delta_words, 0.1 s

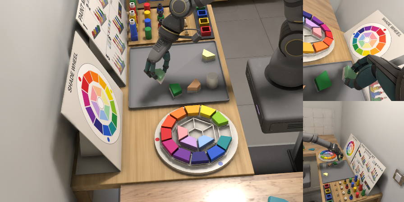R -39 778 823, 0 100 0, -81 0 -59, 24, tips 13 22 104, 17 58 105, 4 58 105. Base. Camera 865, -6 74 67, 100 8 0

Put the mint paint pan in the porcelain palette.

R right 20 up 5 near 31 ccw 23 close 15t501511497i500493498m500496499 B500500500
